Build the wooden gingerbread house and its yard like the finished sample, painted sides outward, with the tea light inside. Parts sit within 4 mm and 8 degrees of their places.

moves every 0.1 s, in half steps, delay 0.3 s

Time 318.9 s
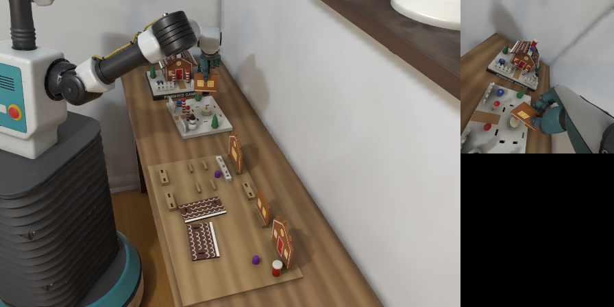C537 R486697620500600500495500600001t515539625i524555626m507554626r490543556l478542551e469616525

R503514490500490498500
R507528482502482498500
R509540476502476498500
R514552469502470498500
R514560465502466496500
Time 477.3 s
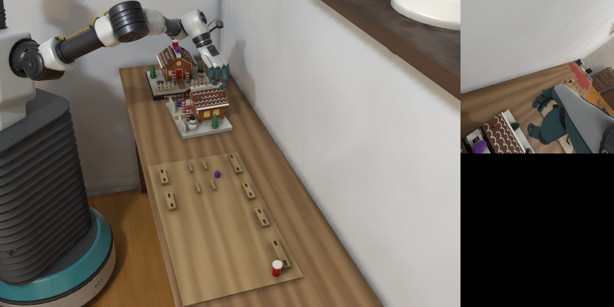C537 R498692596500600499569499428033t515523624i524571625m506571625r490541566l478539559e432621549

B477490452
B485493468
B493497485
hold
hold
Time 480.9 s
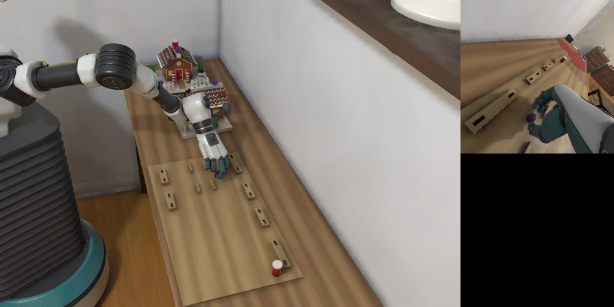C537 R499734529500600500553500415026t515526624i524566626m506567625r490541566l478539559e431635513

R496498500t500504499i499497499m500497499r500500499l500500499
Rt500498501i500502500m500501501r500500501l500500501
Rt500502501i500496500m500497501r500500501
Ri501497501m500497501
Rt500504500m500495500
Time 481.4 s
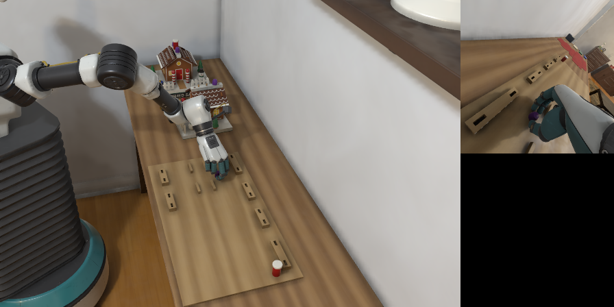C537 R499736529500600500553500415018t515530623i523563625m506564624r490540565l479539559e431635515

Rt500505500i500495500m500494500
Rt499500500i500499500m500495500
Rt500502499i499498499m500499499
Rt501508498i499496499m500498498r500500499l500500499
Rt501511497i499496499m500497498r500500497l501500497
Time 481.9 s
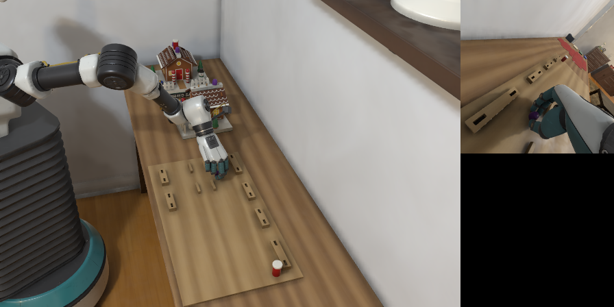C537 R499736529500600500553500415013t515532625i524560626m506560626r490540566l479539559e431636515

hold
Rt501510497i499494498m500495498r500500497l501500497
Rr500500497
Rr500500497l500500498
Rt501510497r500500497l500500498
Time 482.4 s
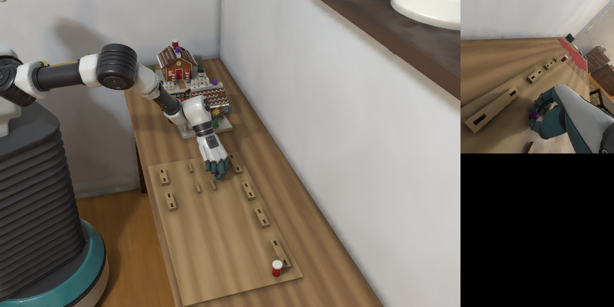C537 R499736529500600500553500415012t515533624i524560626m506559625r490540563l479539557e431636515

R496494500t501511497r500500497l500500498
R496486500i499494498l500501498
R496476500r500501498l500501498
R494456502500498500500t501512497m500495498
R492436506l500501499
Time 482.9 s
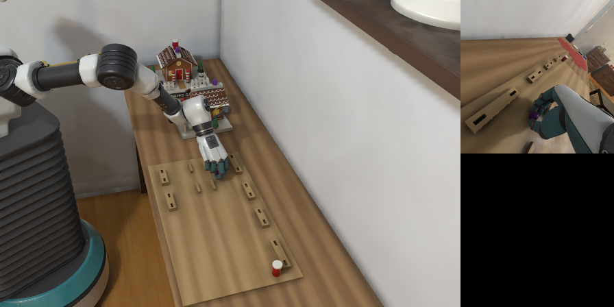C537 R499736529500600500553500415012t515533624i524560626m506559625r491540559l479539553e431635515

R485414511r499501499
R483398515500498500500t501512496i498493498m499494498l500501499
R479386517500496500500r499501499
R479386517t501513496m500494497r500502499
R479394515500498500500m500494497
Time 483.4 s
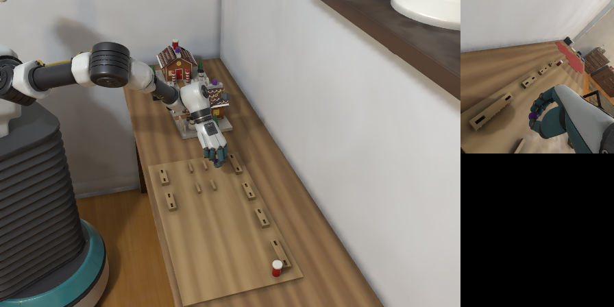C537 R498722531500600500554500416011t515533624i524560626m506559625r490541557l478541551e428631509

R483410515500498500500
R487432511
R492454508500498500500
R494476504
R496490500
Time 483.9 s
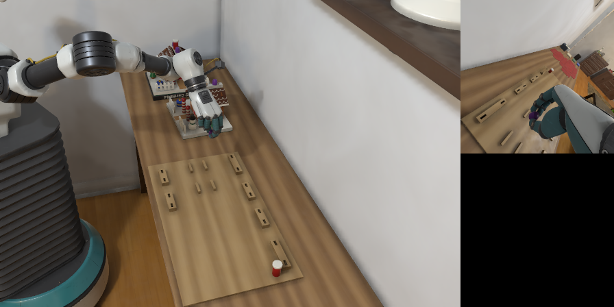C537 R494697535501600500556500417011t515533624i524560626m506559625r490543556l478542551e421621503

hold
hold
hold
B500500503
B499499513
B497497528
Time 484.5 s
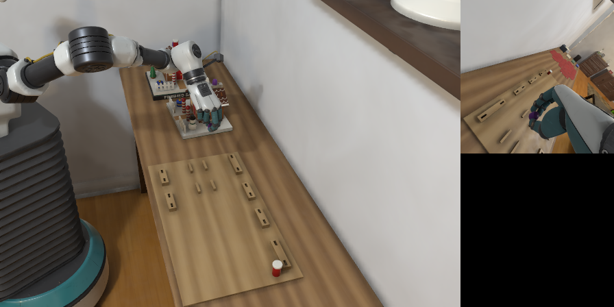C537 R493693535501600500557500418011t515533624i524560626m506559625r490543556l478542551e420619503

B495495543
B494494555
B494493564
B494492571
B493491575
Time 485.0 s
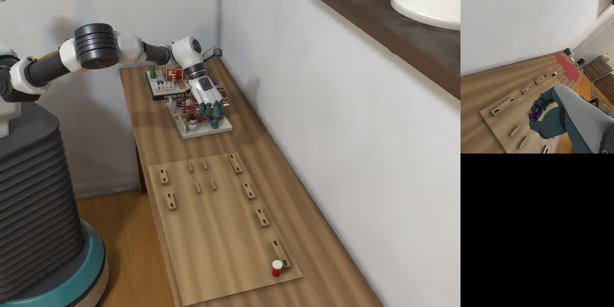C537 R494693547501600501563500422011t515533624i524560626m506559625r490543556l478542551e423619509

B493491575
B493492571
B494493565
B495494556
B496495546
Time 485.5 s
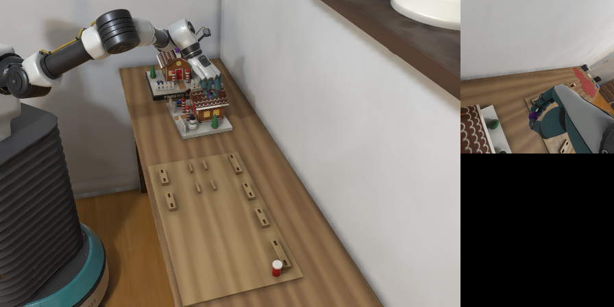C537 R490694589501600500581500441011t515533624i524560626m506559625r490543556l478542551e431619534

B497497531
B498498516
hold
hold
hold
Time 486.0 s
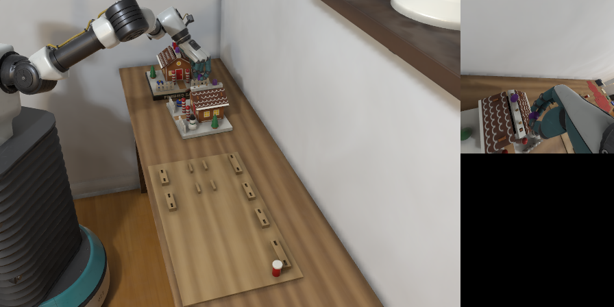C537 R480694618500600500590500457011t515533624i524560626m506559625r490543556l478542551e432619554

hold
R496500500
R496506502
R494514504500498500500
R494518506
R494518504
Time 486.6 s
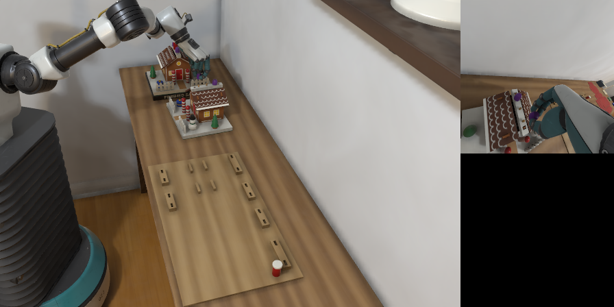C537 R479694619500600501591500458011t515533624i524560626m506559625r490543556l478542551e433619554

R496516502
R498510500
R498506500
hold
hold
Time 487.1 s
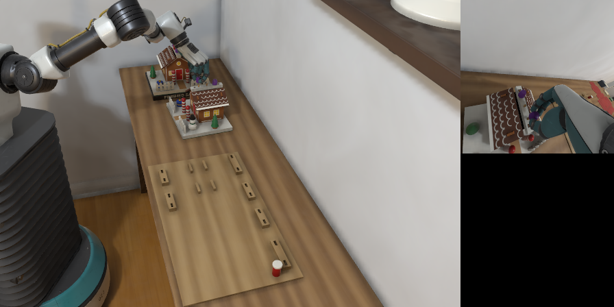C537 R479698621500600501591500458011t515533624i524560626m506559625r490543556l478542551e433620557

hold
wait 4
R496498498502500498500
R496502498
R496504498
R496504498
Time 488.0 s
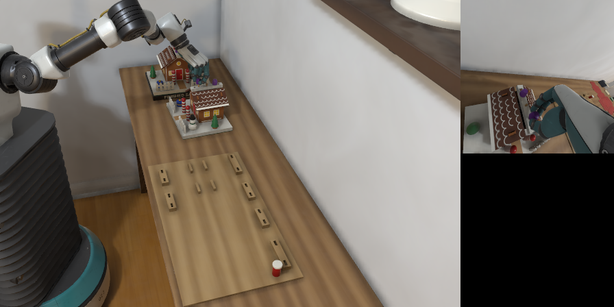C537 R479700621500600501591500459011t515533624i524560626m506559625r490543556l478542551e433620557

R496502498
R498504498
R498506498
R498508498
R496512498
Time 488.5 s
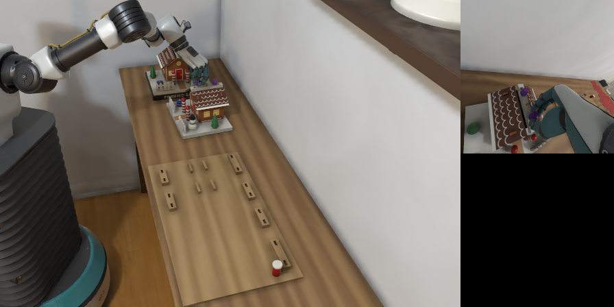C537 R478701621501600502591500458011t515533624i524560626m506559625r490543556l478542551e434621556

R498496498
hold
R498494500
hold
hold
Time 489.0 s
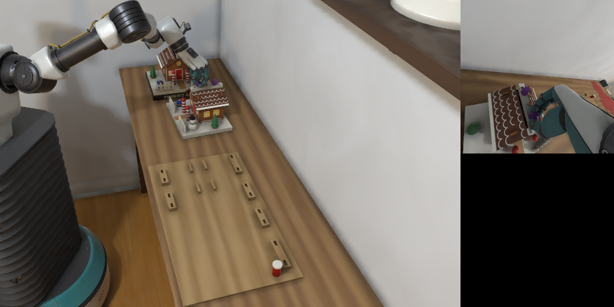C537 R479702621501600502591500459011t515533624i524560626m506559625r490543556l478542551e434621557

hold
hold
Rt500512496i499493497m500495498
Rt500506498i500496499m500498499
Rt501500500i500501500m500501500
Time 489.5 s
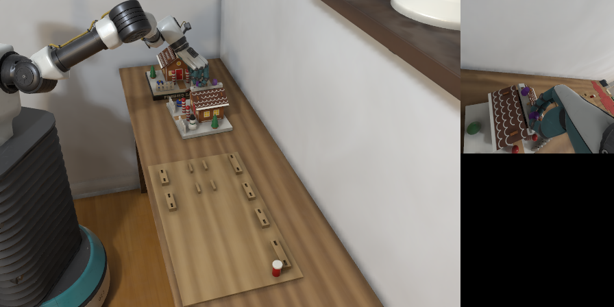C537 R479702621501600501591500458011t515533624i524560626m506559625r490543556l478542551e434621557

Rt501498500i500503500m500502500
Rt500496500i499505500m500504500
Rt500496500m500504500
Rt500498500i500504500r500500501l500500501
Ri500502500m500502500r500498504l500499504
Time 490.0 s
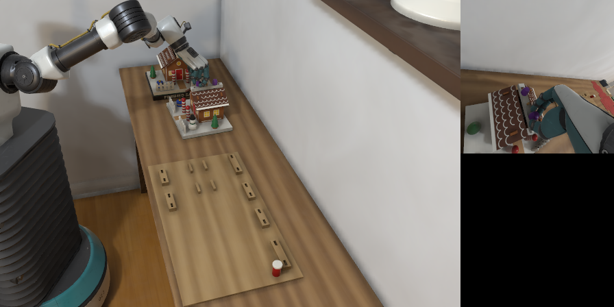C537 R479702621501600501591500459014t515532624i524561626m506561625r490543556l478542551e434621557

Rr500499503l501497504
R496494498i500499500r500498506l500499504
R496490498l500500503
R498488498r500500504l500500503
R498486498r500500502
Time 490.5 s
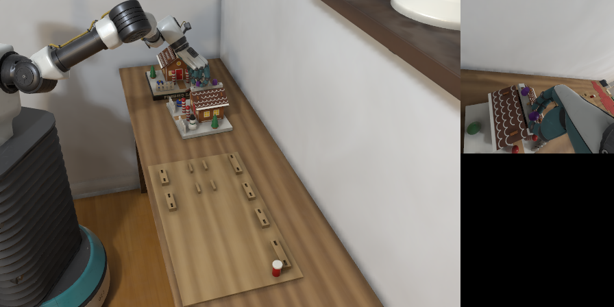C537 R479702621501600501591500459022t515529624i523566626m506565625r490541559l478540554e434621557

R498488498r500500502l501500502
Rr500500502
hold
Rt500505500i500494500m500495500r500500501l500499501
hold
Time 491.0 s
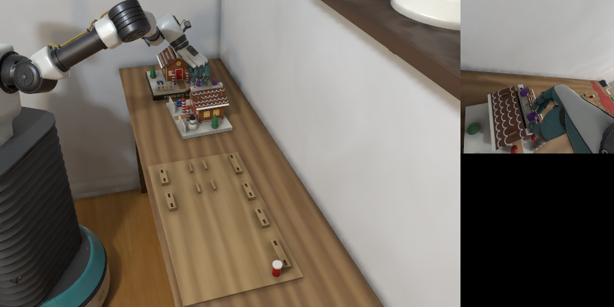C537 R479700621501600501591500459022t515529624i524565626m506565625r490540565l478539558e433620556

Ri500493500m500495500
Rt500504500i500493500m500495500
Rt500499500i500498499m500495500
Rm500495500
Rt501504499i499495499m500499499
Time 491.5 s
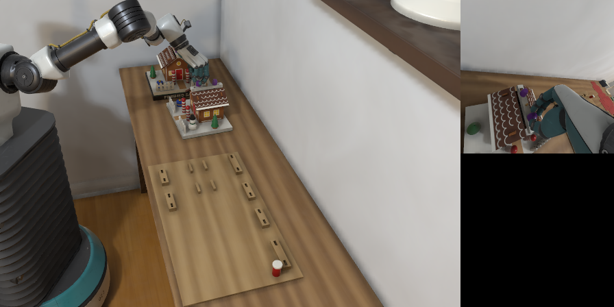C537 R479700621501600501591500458011t515533625i524558626m506559626r490540566l478539560e433620556

Rt501511497i499493499m500498498r500500498l500501498
Rr500500497l501500497
R496500498t501510497i499494498m500497498l501501497
R498504498t501510497m500496498r500500497l501501497
R498508498i499493497r500500497
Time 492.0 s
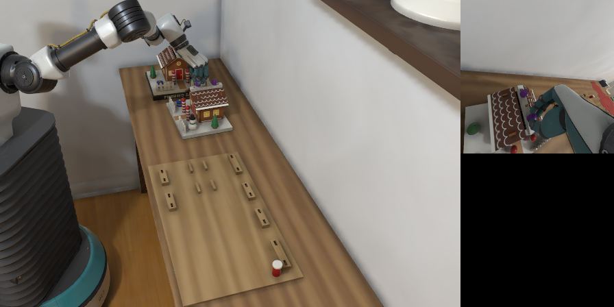C537 R479700621501600501591500459009t515533624i524556626m506557625r490540565l478539558e433620556

R498512498498500500500t502511497i498493497m500495498r500500497l500500498
R496512498t502512497r500500497l500500498
R496512498t503513496i498492497m500494497l500500498
R496506498500500500500r500501497l500501498
R498502498l500501498
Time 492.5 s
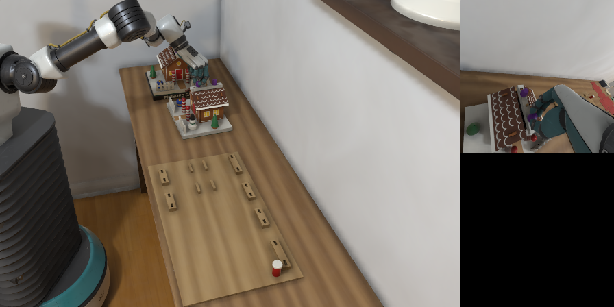C537 R479701621502600501591499459008t514534624i524555626m506558625r490540560l479540554e433621557

R498500498
Rr499501499l500501499
R496500498
hold
Rm499494498r500501499
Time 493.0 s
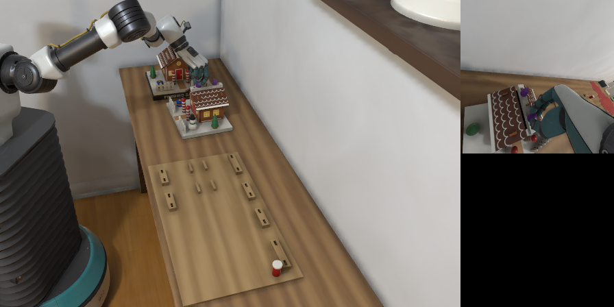C537 R479701621502600501591499458008t514534624i525555625m507558625r490541557l478541551e433621557

Rt502506499i499496499m500497499
Rt500499500i500501500m500501500r500499500
Rt500498500i500502500m500503500r500499501
Rt500496500i500504500m500505500
hold
hold
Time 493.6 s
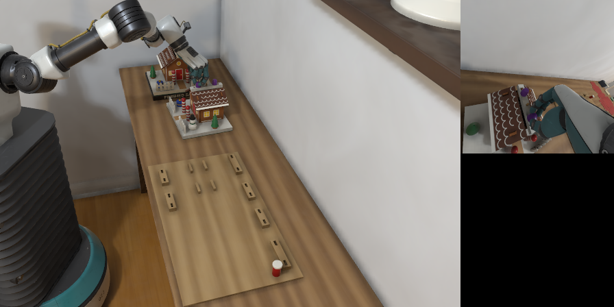C537 R479701621502600501591499459010t514533624i525556626m507558625r490542556l478542551e433621557

Rt500501500i500504500r500500502l500499502
Rt501501500i499503500r500498503l501498503
R496492498t501495500i499508500m500506500r500499505l501498505
R498490500l500499504
R500480498r500499503
R502468498500502500500t500499500i500501500m499500500r500500502l500500502
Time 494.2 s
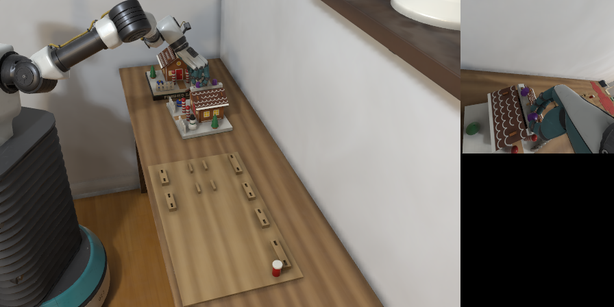C537 R479702621502600501591499459018t514530624i524563626m507563625r490540559l479540554e433621557

R506458496t500494500i500506500m500505500r500500502
R508456498500504502500r500500502l501500502
R510460499500504502500r500500502
R508468498500504500500
R504480496500504500500
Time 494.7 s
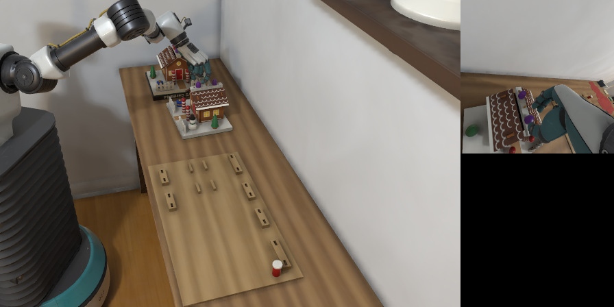C537 R479697621501600501591499458030t515524624i524570626m506569625r490540564l478539558e432619557

hold
hold
hold
hold
hold
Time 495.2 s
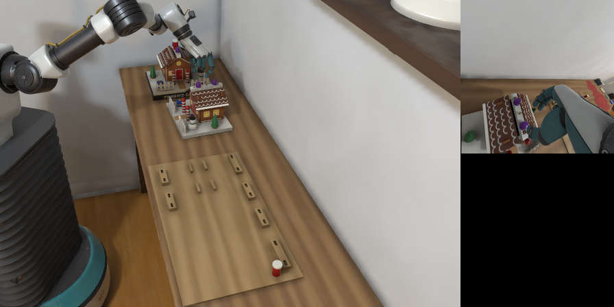C537 R482691620501600501589500455039t515520624i524574626m507574625r490540566l479540559e431616557

B499498497
B498494490
B495487479
R502498496 B492480469
B490474459
B488469450
B485464442
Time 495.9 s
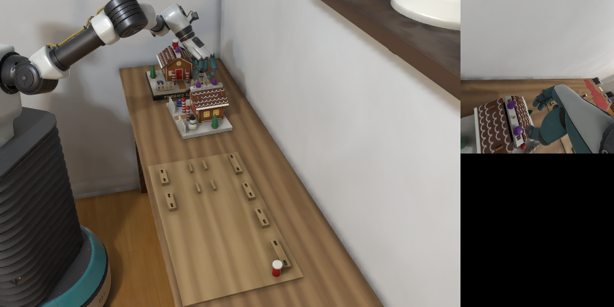C537 R485691614501600500588499452039t515520624i524574626m507574625r490540566l479540559e433616552

B483460436
B482458432
B481456429
B481455427
B481455427
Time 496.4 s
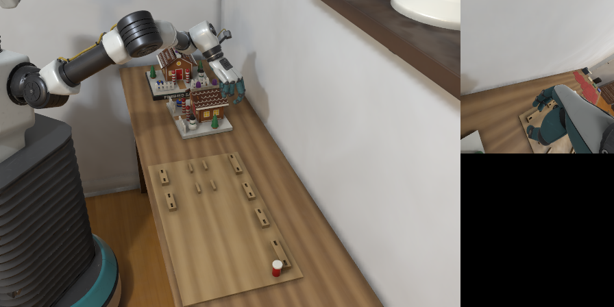C537 R511691569501600500577500437039t515520624i524574626m507574625r490540566l479540559e448617518

B481457429
B482459433
B484462438
B486466445
B488471452
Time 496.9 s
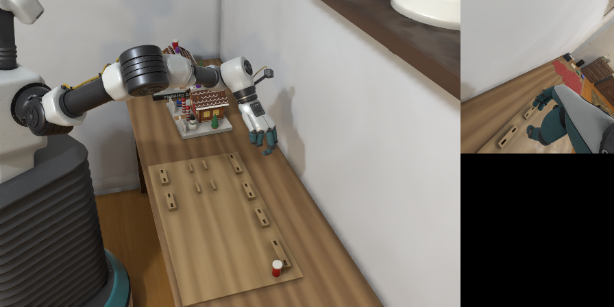C537 R532691500501600501558500419039t515520624i524574626m507574625r490540566l479540559e457616468

B490476461
B493482471
B496488481
hold
hold
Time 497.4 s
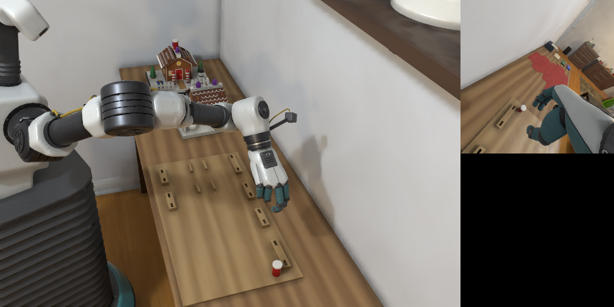C537 R534691447501600500541500409039t515520624i524574626m507574625r490540566l479540559e455616431

hold
hold
hold
hold
hold
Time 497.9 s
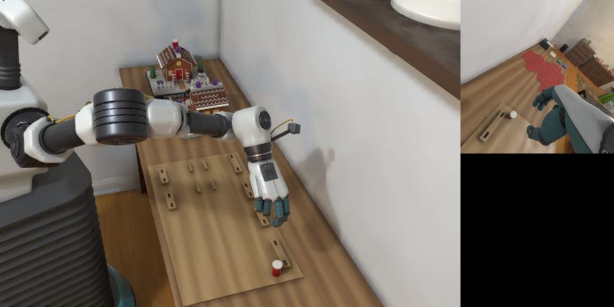C537 R534691439501600500538500408039t515520624i524574626m507574625r490540566l479540559e454616425

hold
R498506498
R502522494500502500500
R507546490500504500500
R513562489500506500500
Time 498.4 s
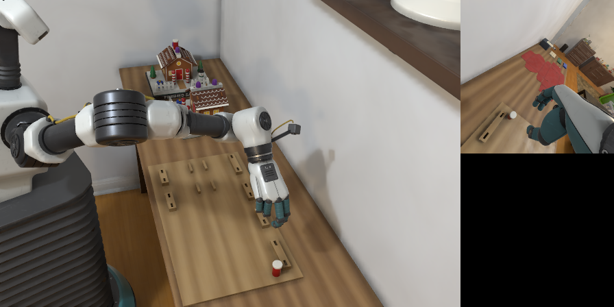C537 R534691438501600500538500408039t515520624i524574626m507574625r490540566l479540559e454616424

R515580485500508500500
R517590481500508500500
R515588483500508500500
R513576485500506500500
R509558490
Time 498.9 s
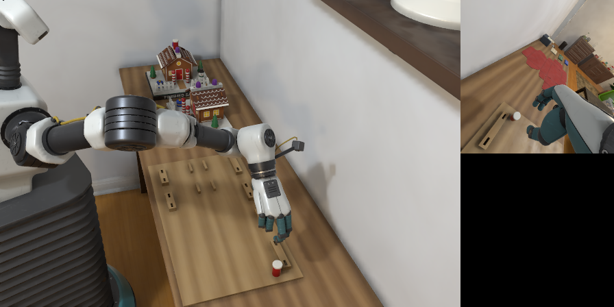C537 R536704436500600500534500406039t515520624i524574626m507574625r490540566l479540559e459621427

R502538494500504498500
R500520498
R498508500
R496502500
hold
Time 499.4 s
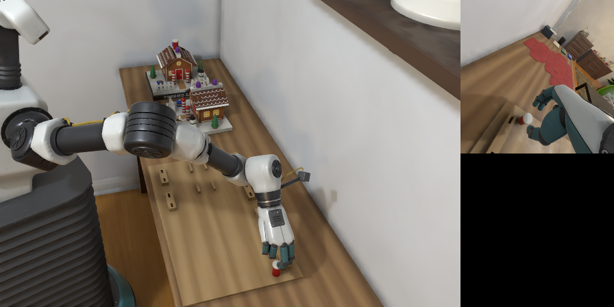C537 R540722433500600500530500405039t515520624i524574626m507574625r490540566l479540559e466629433

hold
hold
R498502500
R498510500
R496520500
R496528500t500505500i500494500m500495500
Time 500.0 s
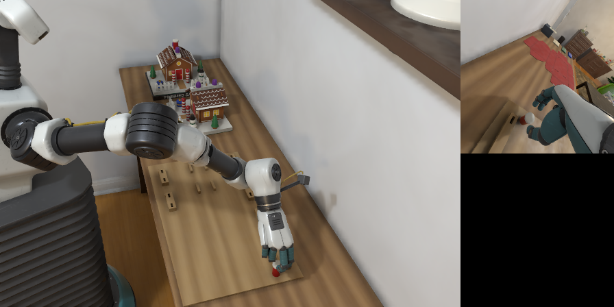C537 R540724433500600500529500404039t515520624i524574626m507574625r490540566l479540559e466630434

R496530500
R498528500t500505500i500494500m500495500
R498518502t500504500m500497500
R496510502i500497499m500498499
Rt501507499i499495499m499496499r500501498l500500499
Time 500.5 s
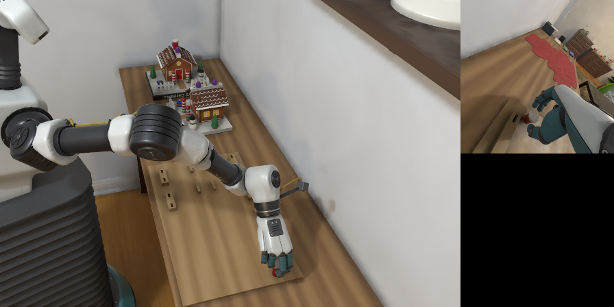C537 R540730432500600500529500404032t515523624i524570626m507570625r490540566l479540559e468633436

Rt500501500i500499500m500499500r500501500l500499500
Ri500501500r500500501
Rt500502500i500496500m500496500l500500501
Rt500504500m500496500
Rm500496500
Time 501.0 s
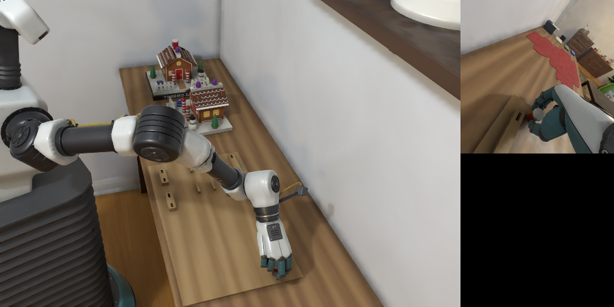C537 R540733433500600500529500404021t515529624i524564625m506565625r490541565l479539559e469634438

Rt500499500i500501500m500496500
Rt500503499i500498499m500499499
Rt501509497i499495498m500497498r500500498l500500498
Rt501511497r500500497l501500497
Rr500500497
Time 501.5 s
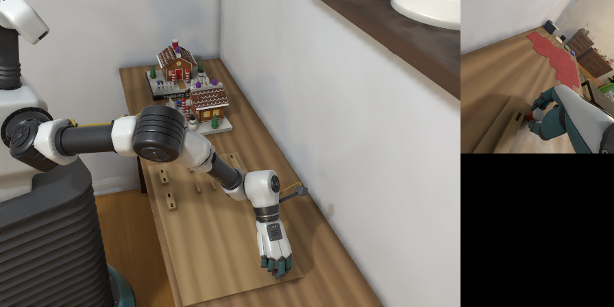C537 R540733433500600500529500404017t515529624i524562625m506562625r490540566l479539560e469634438

Rr500500497l501501497
Rm499496499r500500497
Ri499495499r500500497l500500498
Rr500500497l500500498
Rl500500498
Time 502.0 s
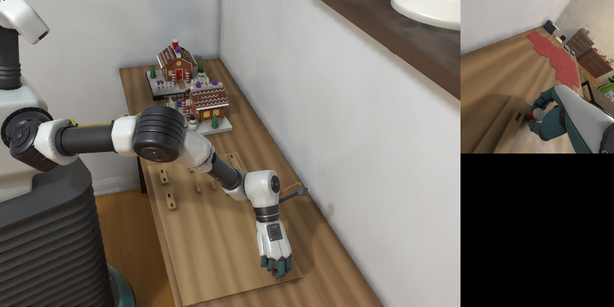C537 R540733433500600500529500404015t515531624i524561625m507562625r490540563l479540556e469634438

Rt500510497i499494498m500496498r500501497l500501498
R498488500m500495498l500501498
R496478500t500511497
R494460500500502500500r499501499l500501499
R490444501500506500500t501511497
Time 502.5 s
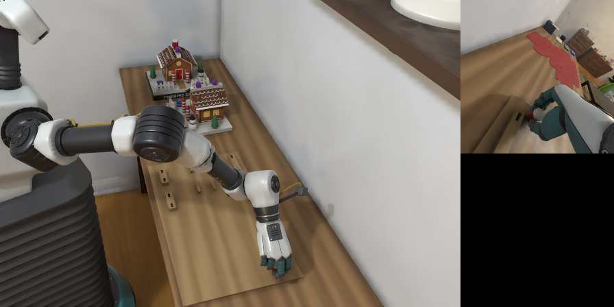C537 R540733433500600500529500404015t515531624i523561625m506561625r490541558l479541552e469634437

R482426501500512500500r500501499
R472414502500520500500t501512497r500502499
R460404504500528498500i499494498
R454400505498536498500
R450398505498540498500m500494497
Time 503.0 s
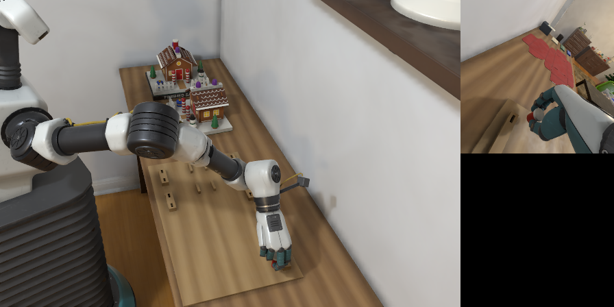C537 R539724433500600500525500403015t515531624i523561625m506561625r490542556l478542551e466629434

R450398505500540498500
R454406505500536498500
R460422504500532500500
R470442504498524500500
R478460503500516500500
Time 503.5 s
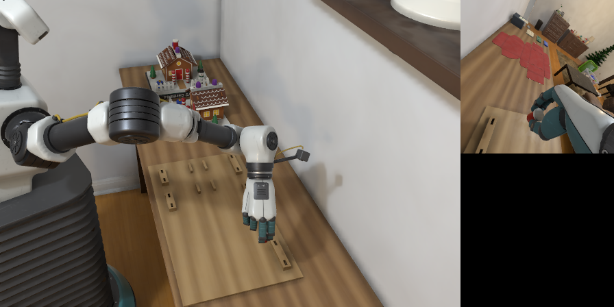C537 R528700434503600500496500400014t515531624i523561625m506561624r490543556l478542551e458618430

R488478501500508500500
hold
hold
hold
B501502503
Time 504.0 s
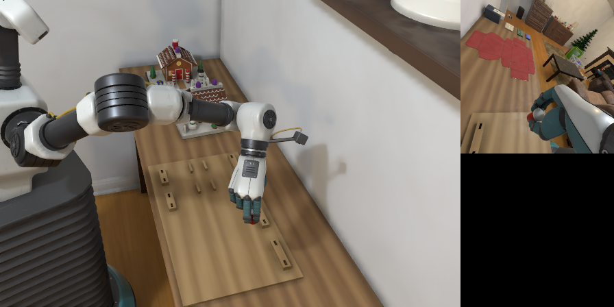C537 R522687434503600499478500402014t515531624i523561625m506561624r490543556l478542551e454612430

B505506511
B511514523
B517521535
B522529547
B526535557
